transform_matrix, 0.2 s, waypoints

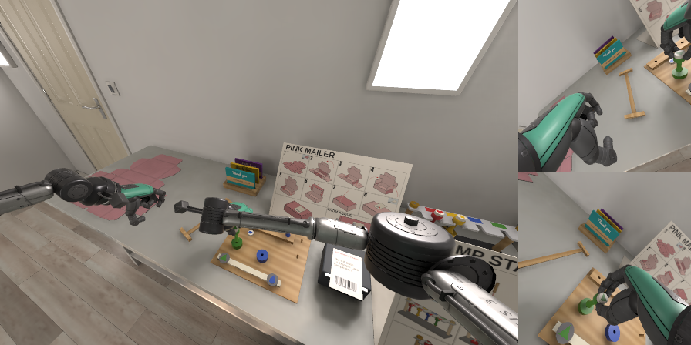R 461 148 97, 4 1 -100, 99 -14 4, 15, tips 15 32 124, 24 61 125, 6 62 125, -10 43 56, -22 42 51. L 435 400 153, 1 0 -100, -97 22 -1, 28, tips 16 -17 107, 16 -77 108, 6 -44 74, -10 -41 66, -21 -39 60. Base. Head 9 31. Camera 119 13 571, 80 13 -58, 15 -99 -1
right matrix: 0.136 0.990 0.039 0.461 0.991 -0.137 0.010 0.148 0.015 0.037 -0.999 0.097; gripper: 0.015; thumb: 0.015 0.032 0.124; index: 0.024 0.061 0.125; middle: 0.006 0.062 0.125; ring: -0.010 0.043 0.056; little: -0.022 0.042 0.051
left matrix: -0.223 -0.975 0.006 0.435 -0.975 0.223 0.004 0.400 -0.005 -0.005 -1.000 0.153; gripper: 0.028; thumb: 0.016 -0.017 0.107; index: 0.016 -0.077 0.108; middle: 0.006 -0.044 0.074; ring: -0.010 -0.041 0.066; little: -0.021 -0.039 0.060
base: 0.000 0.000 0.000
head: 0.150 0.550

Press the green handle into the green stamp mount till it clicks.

right matrix: 0.137 0.990 0.031 0.461 0.991 -0.137 0.004 0.146 0.009 0.031 -0.999 0.090; gripper: 0.001; thumb: 0.017 0.050 0.118; index: 0.022 0.053 0.122; middle: 0.005 0.052 0.120; ring: -0.011 0.043 0.056; little: -0.021 0.041 0.051
left matrix: -0.223 -0.975 0.005 0.436 -0.975 0.223 0.004 0.400 -0.005 -0.004 -1.000 0.153; thumb: 0.016 -0.016 0.106
head: 0.148 0.550
